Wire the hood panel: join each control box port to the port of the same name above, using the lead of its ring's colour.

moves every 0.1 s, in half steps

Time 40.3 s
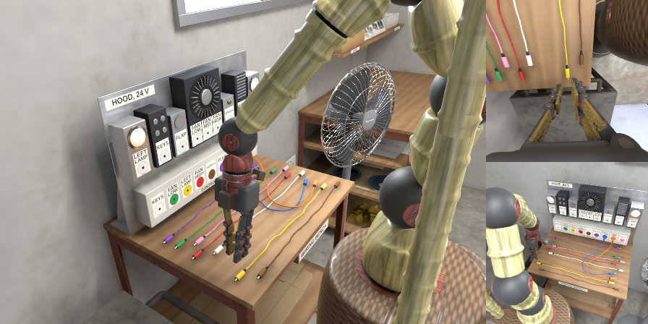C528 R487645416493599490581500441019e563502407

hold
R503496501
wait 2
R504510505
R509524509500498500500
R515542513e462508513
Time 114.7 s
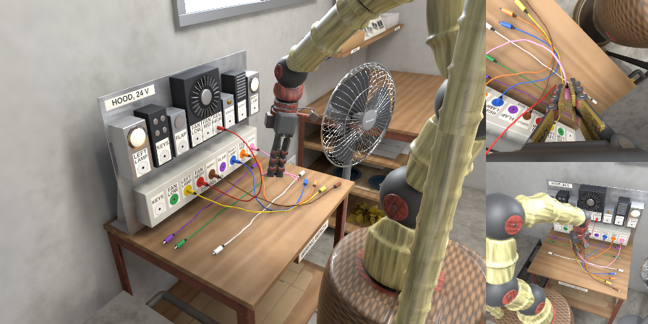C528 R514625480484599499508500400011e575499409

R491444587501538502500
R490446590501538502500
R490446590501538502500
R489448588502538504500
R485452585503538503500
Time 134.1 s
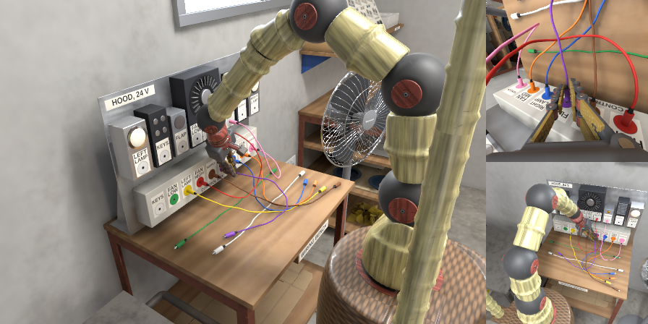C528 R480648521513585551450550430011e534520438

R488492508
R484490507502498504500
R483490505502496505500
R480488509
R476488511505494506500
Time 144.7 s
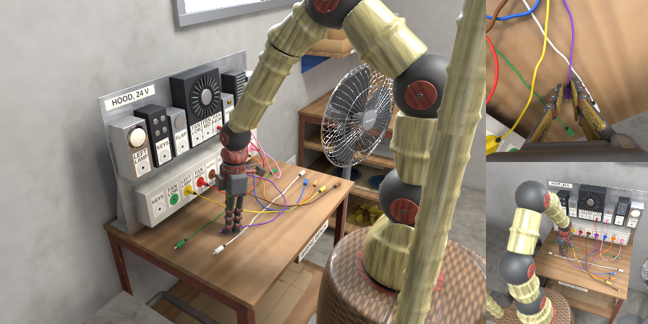C528 R481663464490599495539500408017e541512430

hold
R503500501501500502500
R503500501
hold
hold
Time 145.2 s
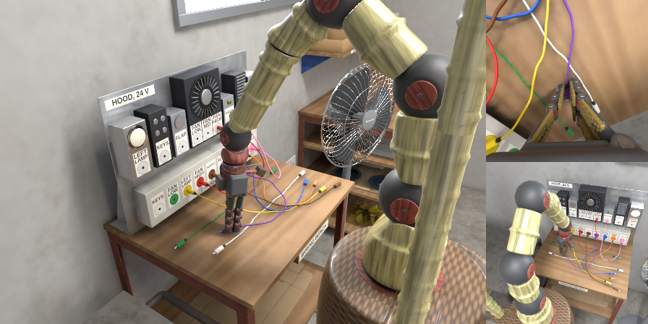C528 R481664464489599495539500408012e541512430

hold
hold
hold
R504482500
R506464499
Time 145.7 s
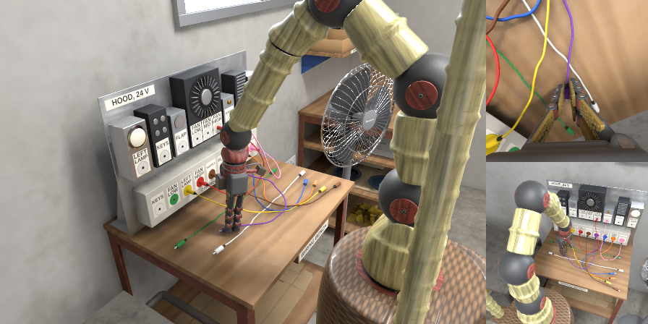C528 R481662464489599496539500408011e542512430

R517448499501504502500
R533446496500510500500
R562450492498518501500
R585454490498524501500
R599450491499530503500
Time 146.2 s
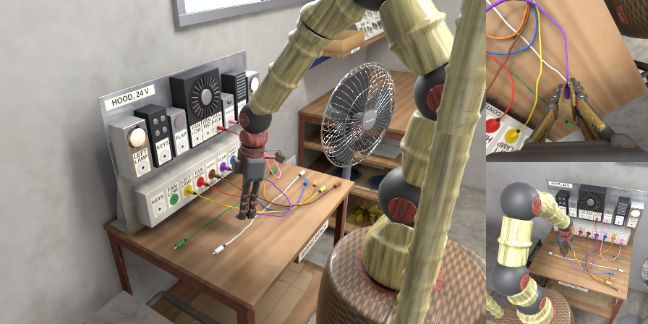C528 R495649462487599497526500403011e557504421

R597444496498534501500
R583434505498534501500
R561428514500534500500
R526424519500534500500
R492424521499532498500
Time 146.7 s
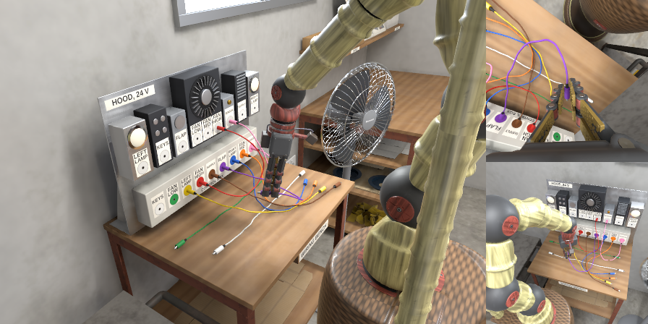C528 R510632465484599501495500400011e577499406

R455424522498532501500
R428424521499534503500
R417426520501534502500
R414428519501532502500
R412432519500532504500
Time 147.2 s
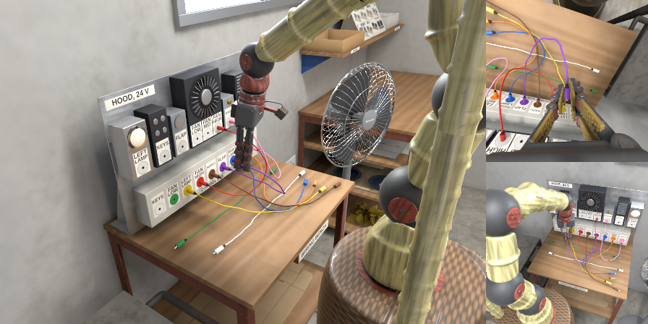C528 R491613470485599506466501406011e575497407

R411438522500532504500
R415452525502530504500
R418470528502528504500
R424496536502524504500
R432514544502518504500
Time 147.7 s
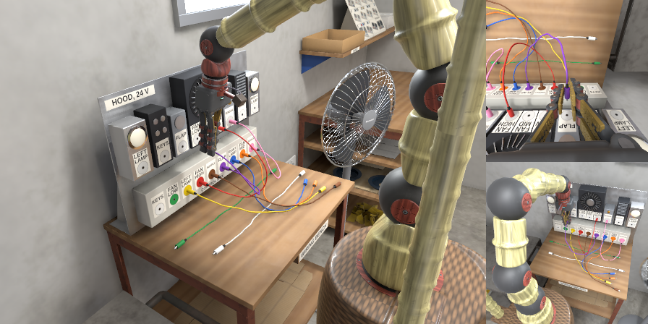C528 R468606477485598511444501417011e562498415

R444522540
R458516534501504502500
R475506522
R486500513
R492498508
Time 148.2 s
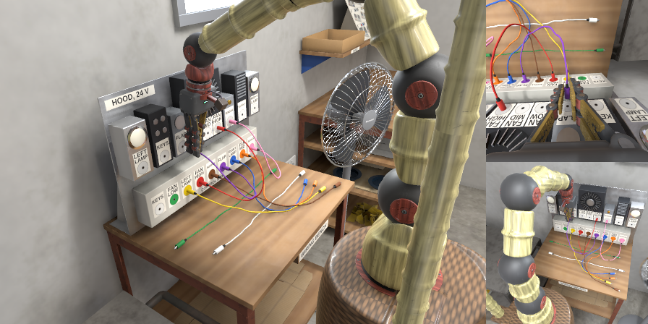C528 R459609484485598512441500419011e551501422

R496500506
R498498505
R499498503
R501496502
hold
hold
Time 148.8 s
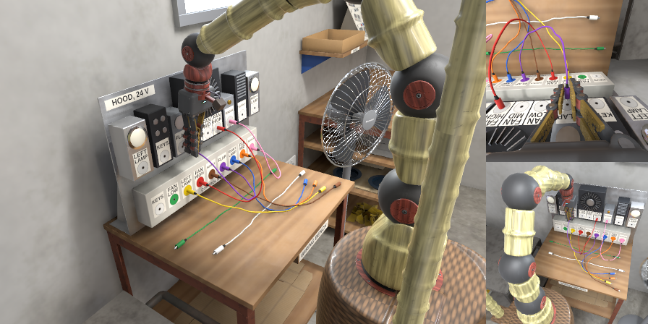C528 R458610485485598512441500419011e550502423

hold
hold
R500498504
R496498506
R492496508
R492496508
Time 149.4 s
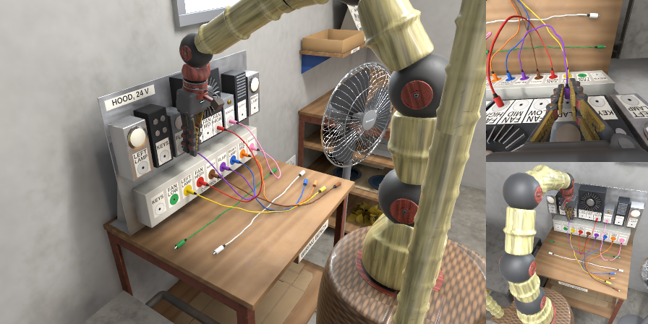C528 R456610486485598512441500419011e549502424

R494496507501500502500
R494498507
R494494507
R492492508501500502500
R490490511502500504500
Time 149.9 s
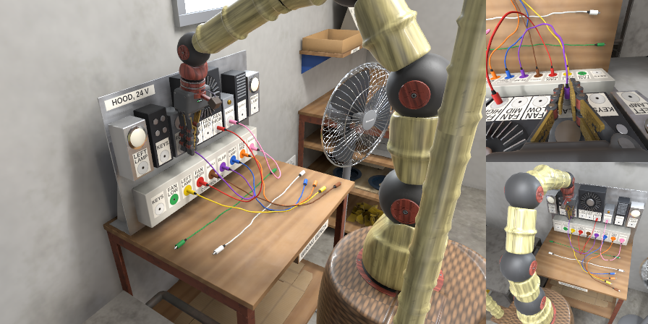C528 R455609487484598511442500419011e547503425

R487490515502500505500
R483488516505500506500
R481488517506500508500
R484488514
R486488513
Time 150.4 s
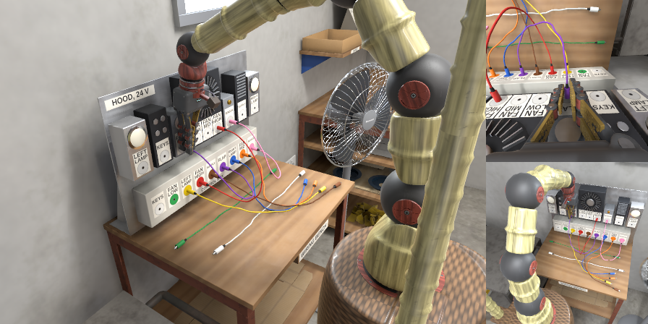C528 R454609488484598512442500419011e546503426

hold
hold
R496494506
R504496498505500506510
R507496497504500505508
hold
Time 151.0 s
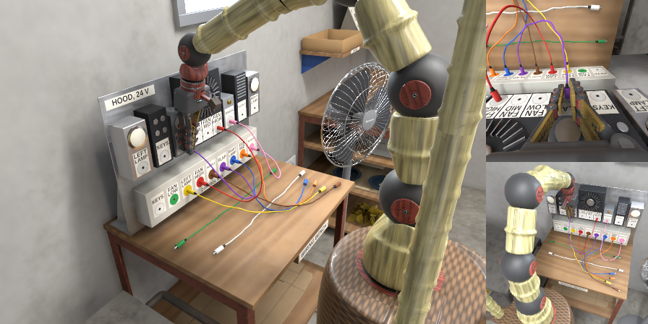C528 R454609488482598513442500419011e547503425

R505496498
hold
hold
R504494500
R508488499
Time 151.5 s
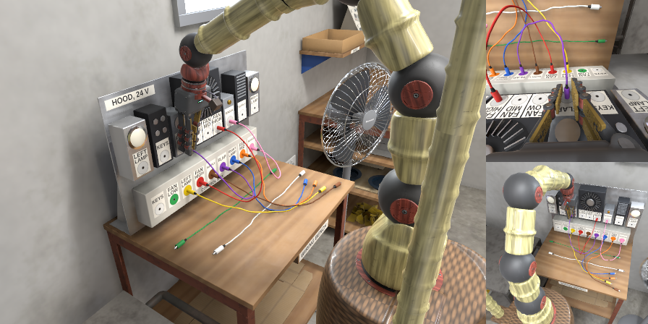C528 R454609488481597514442500419020e548502424

R515476493
R528460483
R537450475
R538454472498494501500
R531466475498486501500
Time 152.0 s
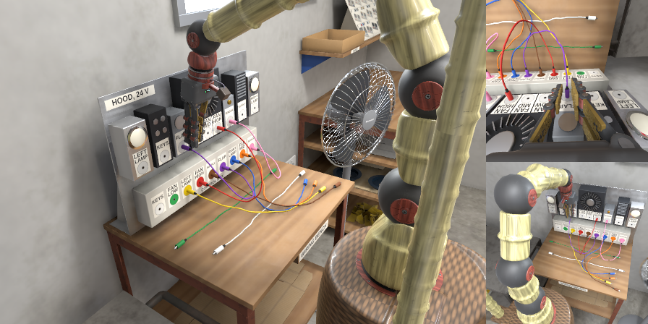C528 R461600483480597514443500418020e557499419

R515482476499478498500
R502494471498472496500
R489504461498466496500
R484512459498462496500
R485522461499460498500
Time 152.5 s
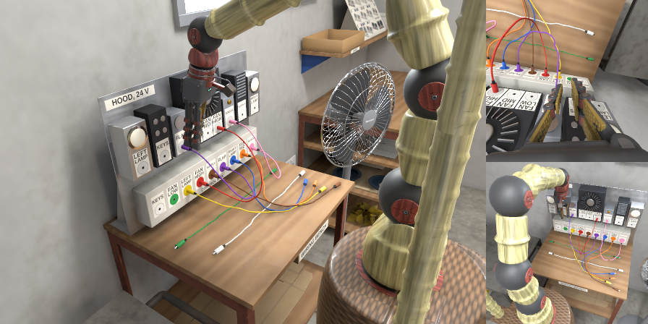C528 R460600474480598508467501406020e558498417

R485532465497462499500
R486538469499462498500
R485542472499460498500
R487544471499460498500
R487542471499462498500
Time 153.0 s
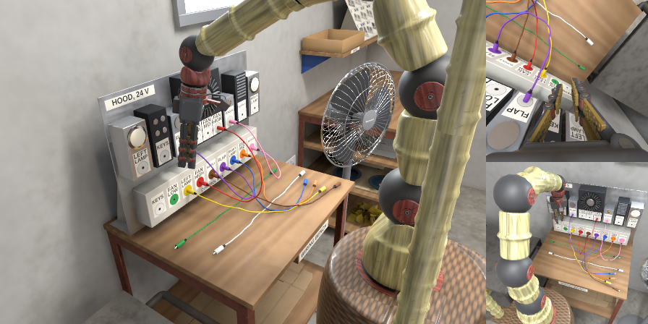C528 R455611466481598500502500400020e552501419

R487540471499462498500
R487542471501462497500
R485544472501460497500
R485542472501460497500
R486542473499462498500
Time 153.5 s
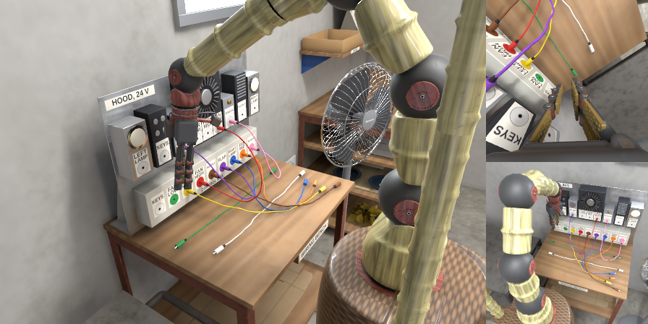C528 R451622458486599495537500407020e544504421

R487542471500462500500
R487542471502462499500
R487542471502462499500
R487542471501462497500
R489542474501462497500
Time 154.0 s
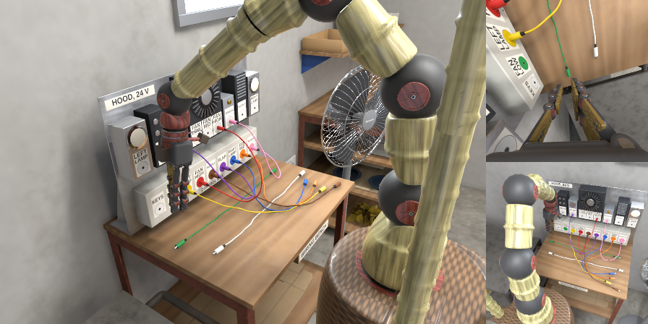C528 R447635450490599491566500425020e535509422

R491538484502466499500
R497536493501474502500
R502530499501484502500
R504524500500492500500
R504512500
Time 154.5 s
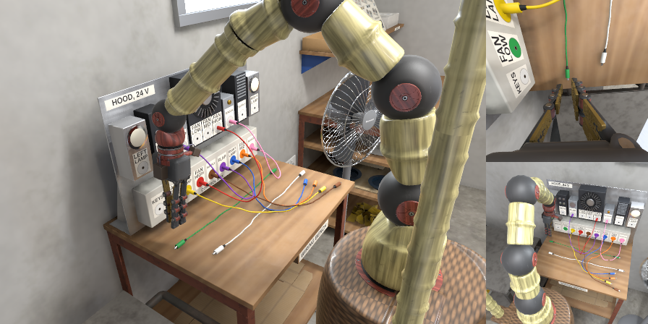C528 R445644448493599491580500440020e529513424

hold
hold
hold
hold
R504510505
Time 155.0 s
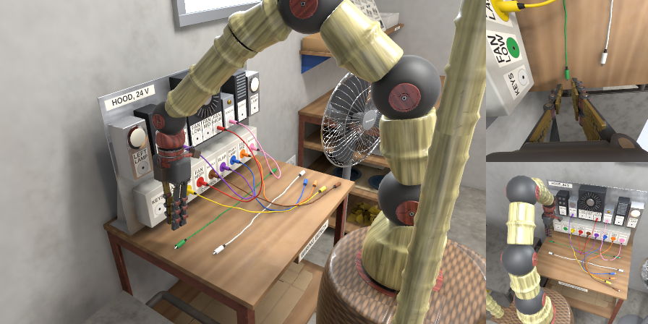C528 R445645448493599490580500440020e528513424

R508524508
R512542512500498500500
R515550513
R514548511
R510538509
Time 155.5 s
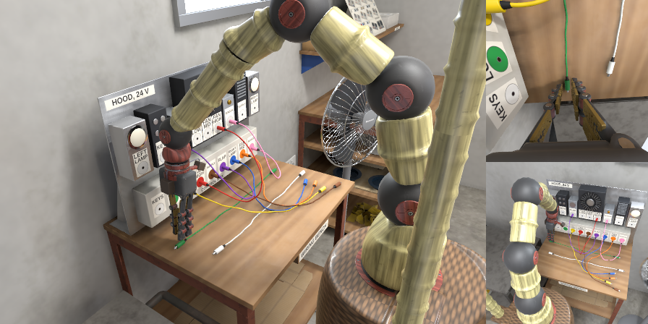C528 R447657451493599490581500441020e524517427

R507526506
R506520504
R505516502
R505516502
R503512501
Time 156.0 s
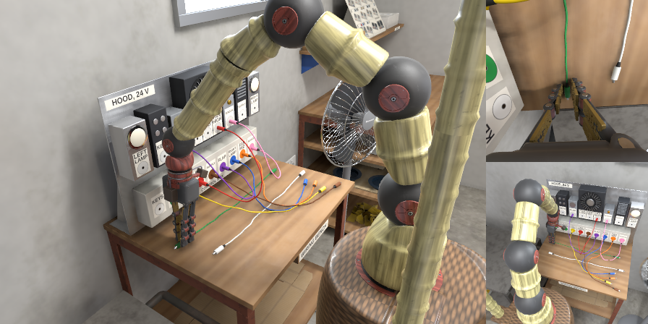C528 R448663452493599490581500441020e522520429

R503508501
R503502501
R503502501501500502480
hold
hold
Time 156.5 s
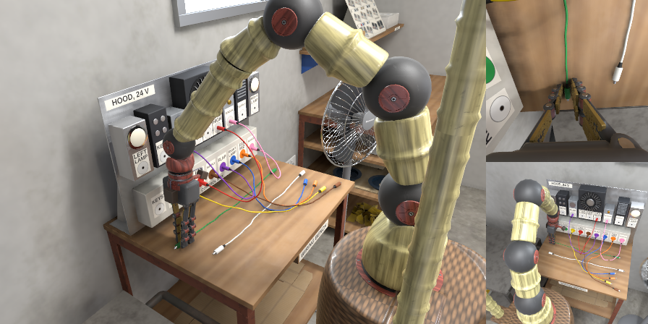C528 R448663452493599491581500441018e521520429

hold
hold
hold
hold
hold
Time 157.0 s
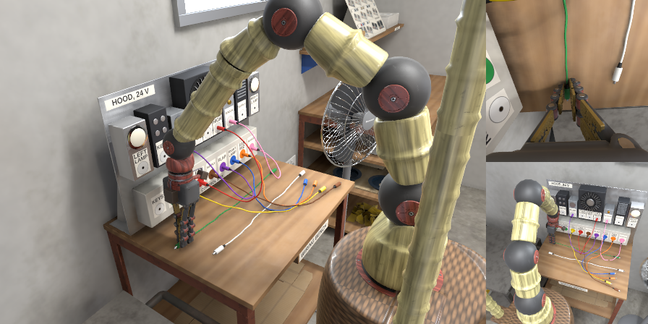C528 R448664452493599491581500441011e521521429

hold
R503500501
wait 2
R503480501
R504458498
R509428491
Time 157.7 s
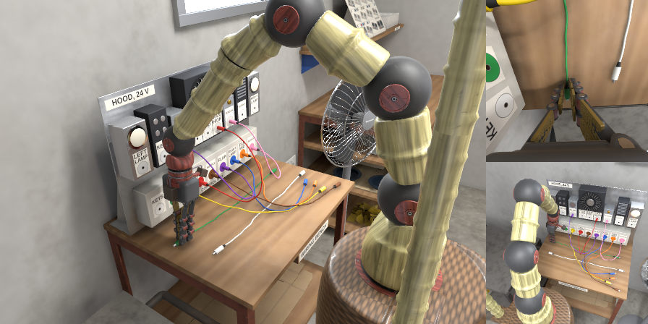C528 R448660452493599491581501441011e523519428

R519410478
R527396468501504497500
R532394459502506495500
R531392458504508494500
R533394457504510494500
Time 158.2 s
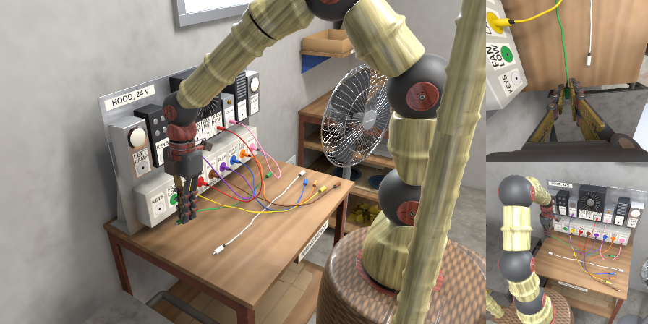C528 R454635444494600494578501438011e540506418

R533392457504510494500
R535394456504510494500
R535394456504510494500
R537396455504510494500
R541396455504510494500
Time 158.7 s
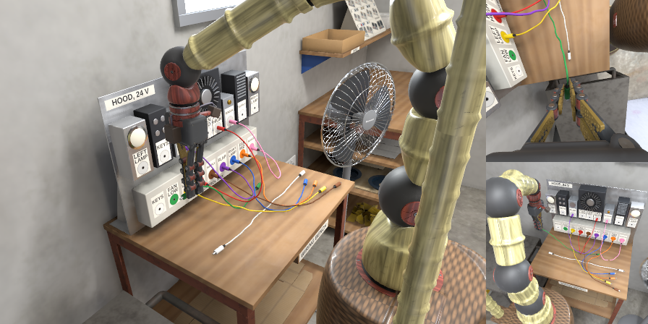C528 R463608432497600499572501431011e559498409

R548398455503512492500
R551400453503512492500
R552404455503510492500
R550410456504510494500
R547416459504510494500
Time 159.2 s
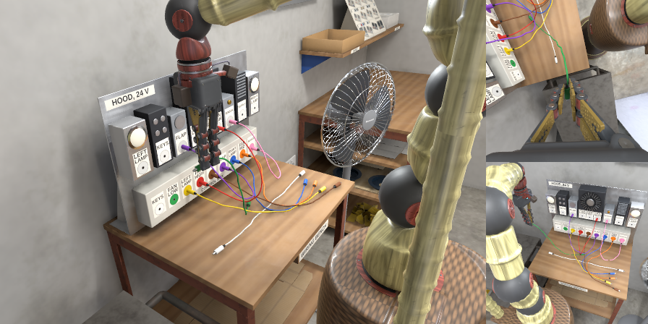C528 R475584420502600503565501424011e576495404

R543424463502508495500
R538430468502506495500
R533438472502506495500
R532442475500506496500
R528448479500508496500
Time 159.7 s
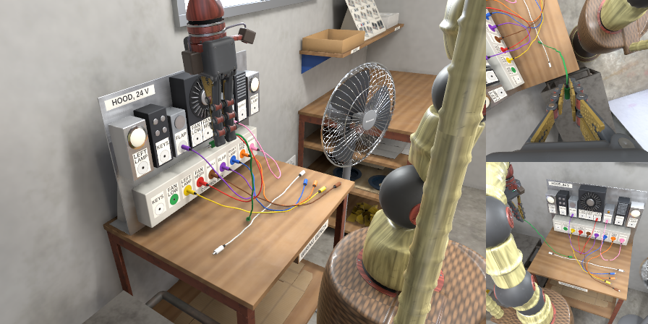C528 R485567412505600505560501420011e586494403

R526454484500508496500
R518466496501510497500
R508478512500514500500
R489502540498522501500
R475524566497528503500
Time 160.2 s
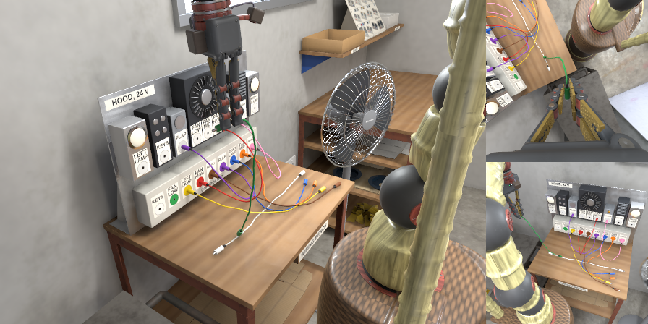C528 R487560413507600504550500413011e586494403

R463542584498532505500
R457546591500532509500
R458550593500534509500
R458550593500534511500
R456552594500534511500
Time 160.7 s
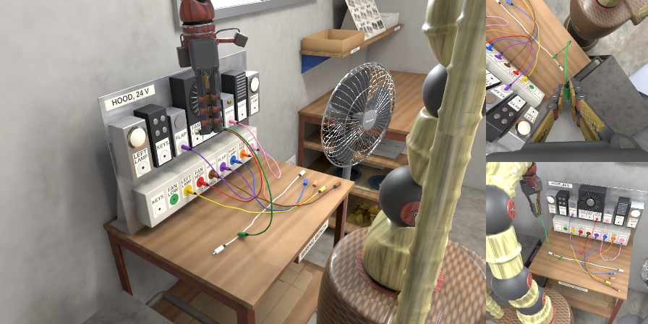C528 R476573436502600499523499403011e574494405

R456550592500534511500
R456552592502534510500
R457556589502534510500
R464566575502534510500
R473578558504534509500
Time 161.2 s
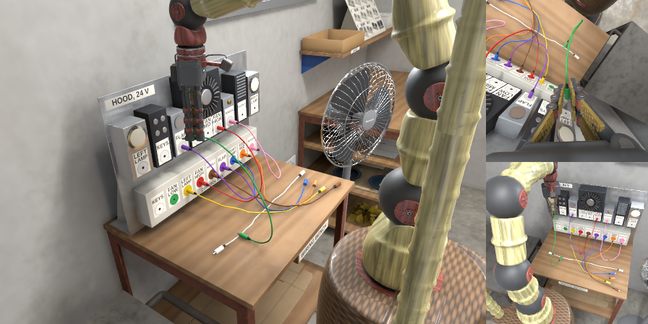C528 R464589459494600499492499400011e559497414

R485594535505534511500
R492606517505536511500
R496614506504536509500
R494614505504534509500
R492614506504532509500
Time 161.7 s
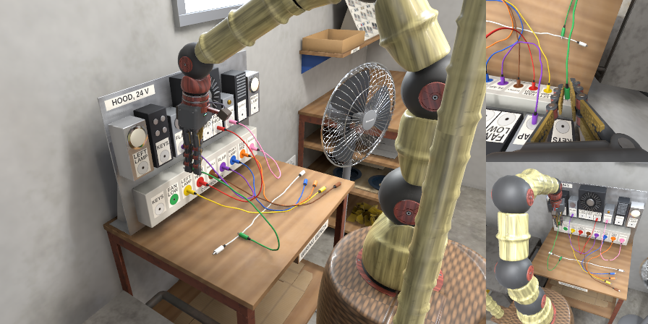C528 R460616465488599505462500408011e552501418

R488612508504532509500
R483608512505528506500
R475598518505524506500
R470576522502514505500
R470550520
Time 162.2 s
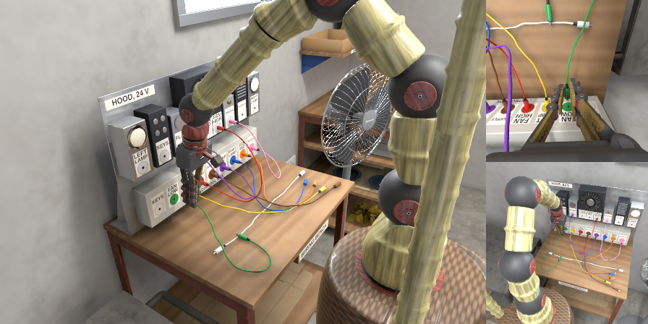C528 R454643469485598511442500419011e538510424

R477524517
R483508512
R491498509
R494498505
R495498504
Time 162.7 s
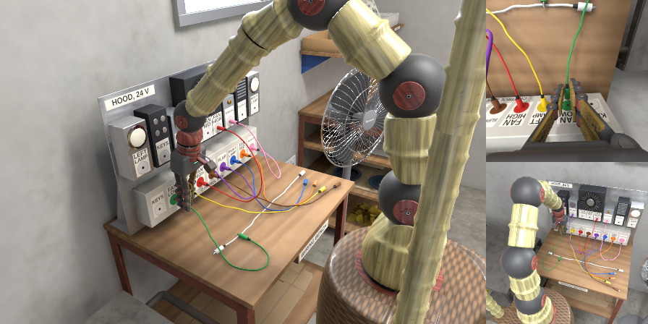C528 R449647472484598511442500419011e533513427

hold
R501496502
hold
hold
hold
R499496503
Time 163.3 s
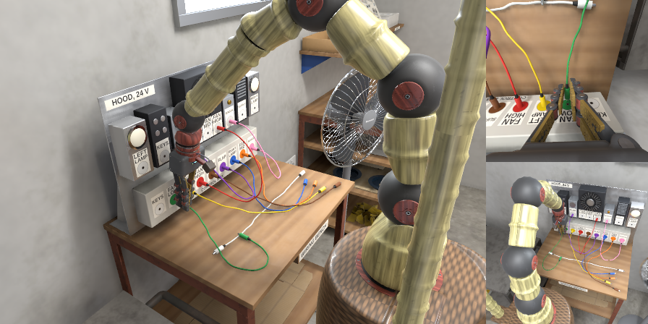C528 R449647472484598511442500419011e533513428

R496496506
R494496507
R492496508
R492496508
R494496507
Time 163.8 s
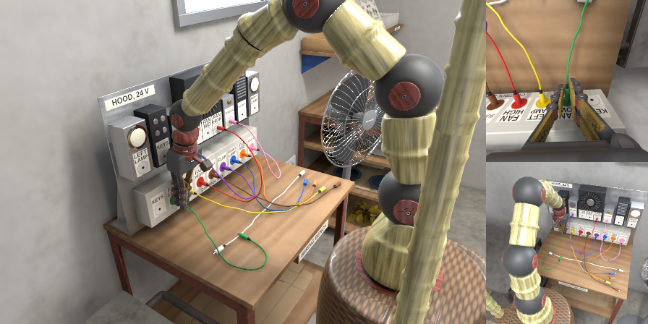C528 R447647474484598511442500419011e531514429

R494494507501500502500
R492492508
R490490511503500503500
R486488513504500505500
R482486514505500506500
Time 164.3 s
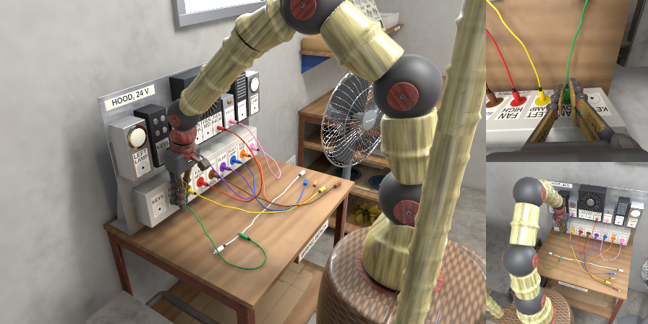C528 R445647475484598511442500418011e530514429

R481488517
R485488515505500506500
hold
hold
R496492506
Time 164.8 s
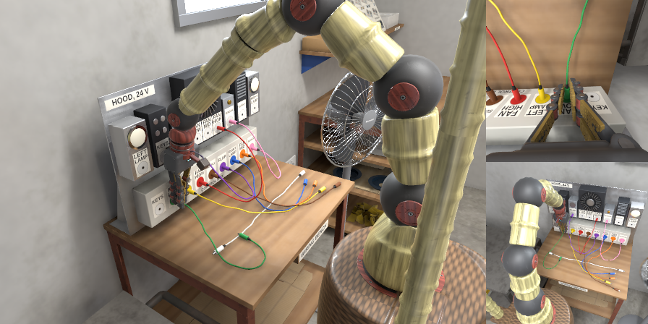C528 R445646475484598512442500418011e529515430

R504496500503502507510
R505496498502502505508
hold
hold
hold
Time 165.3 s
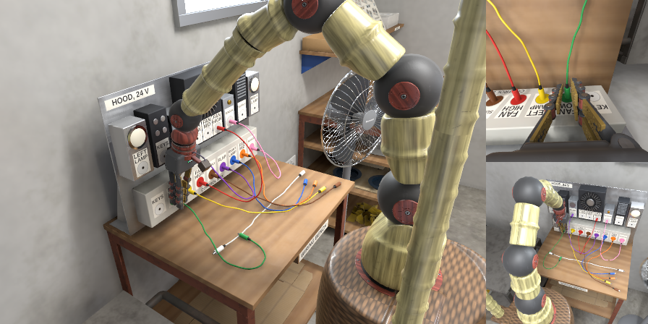C528 R445647475481597513442500419020e531514428

hold
R504496500
R507490497
R513478494
R524462485
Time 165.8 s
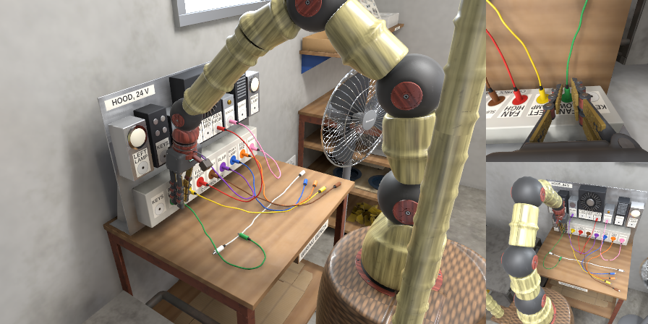C528 R446645474481597513442500419019e533512427

R536448477
R540440471500504500500
R537436475499510498500
R527426481497516497500
R517418490496518495500
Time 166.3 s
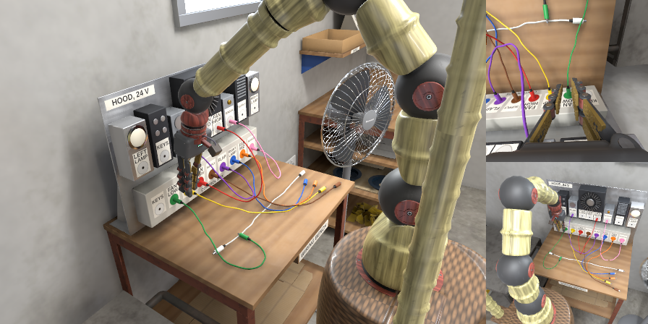C528 R455630468482597514437500423019e546505420

R516418493496520495500
R526432489496520495500
R546456480496520495500
R566480471496522495500
R584500463496522495500
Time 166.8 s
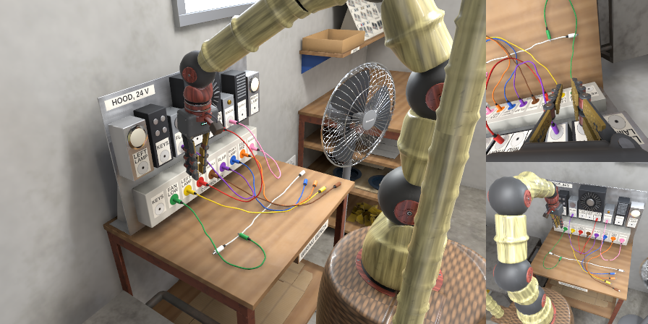C528 R464616464488598514424500435019e556500414

R596512460496524495500
R599520458494524496500
R596522460494522496500
R584520463497520497500
R571516468497516497500
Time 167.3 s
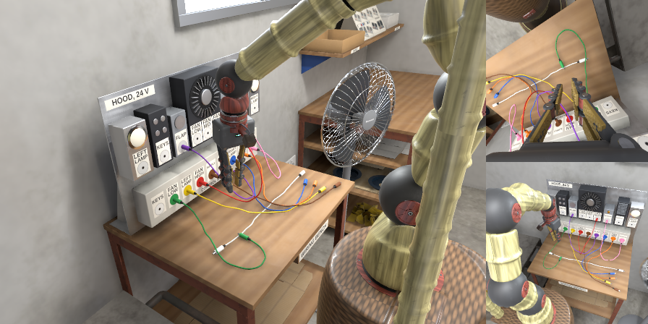C528 R487621453493599512412500452019e573498407

R549510478497510497500
R532506488
R515502495
hold
hold
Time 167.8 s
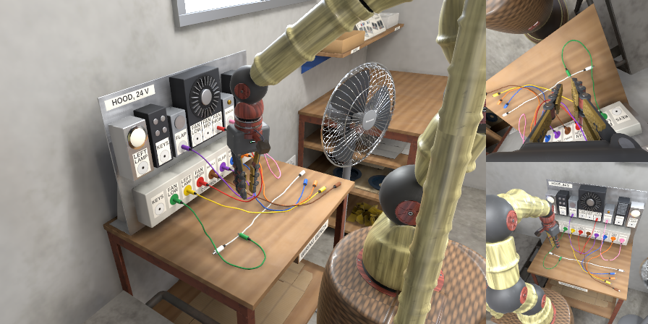C528 R495623450495599511410500456019e578498404

R502506504500496500500
R500516504500488500500
R500534509500478500500
R499548512500470500500
R497556512500464500500
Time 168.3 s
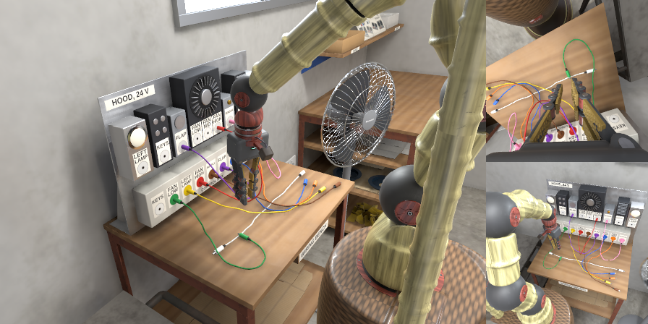C528 R494630452494599510418500443019e573499407

R497556512501464502500e457506526
R497550512501468502500e460508524
R498540510501476502500e464508523
R499532507500484500500
R501522506
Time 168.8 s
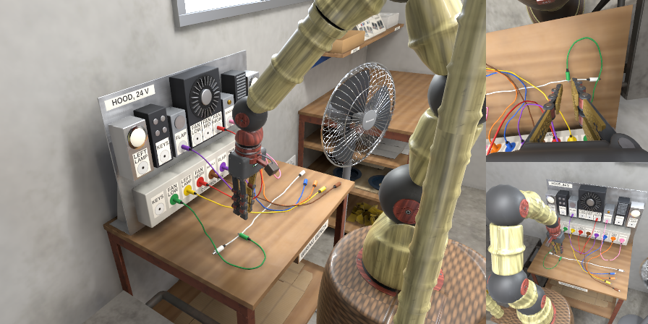C528 R492643454491599508434500425019e563501413

R502512504501498502500
hold
hold
hold
R504510498500498500500
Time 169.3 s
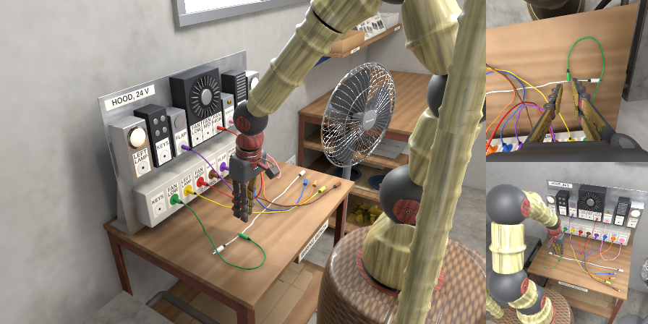C528 R492645455491599508435500424019e562501413

R505526496
R508544492500496500500
R509550491500496500500
R508546492
R506538495500498500500
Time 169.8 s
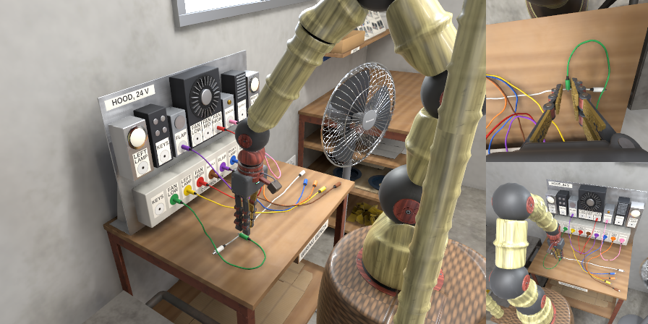C528 R493656453491599508437500422019e555505417

R505528498
R505522498
R505516498
R504514498
R504512500
